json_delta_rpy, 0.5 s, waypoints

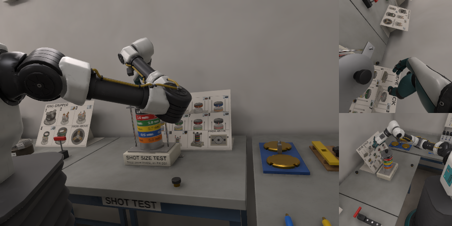R 500 -455 314, 38 -47 -80, 77 64 -1, 44, tips 15 18 124, 23 76 125, 7 76 125, -10 40 67, -21 39 60. Base. Camera -535 -390 367, 98 -14 -17, -16 -98 -11

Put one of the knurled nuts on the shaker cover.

{"arm": {"position": {"x": 6.3, "y": 5.5, "z": 0.0}, "rotation": {"roll": -0.3, "pitch": 0.3, "yaw": 0.0}, "thumb": {"thumb_x": 0.1, "thumb_y": -0.2, "thumb_z": 0.0}, "index": {"index_x": 0.0, "index_y": -0.7, "index_z": 0.0}, "middle": {"middle_x": 0.0, "middle_y": 0.1, "middle_z": 0.0}, "ring": {"ring_x": 0.0, "ring_y": 0.0, "ring_z": 0.1}, "little": {"little_x": 0.6, "little_y": 0.0, "little_z": -0.5}}, "base": {"forward": 37.6, "left": 74.0, "turn_left": 14.0}}
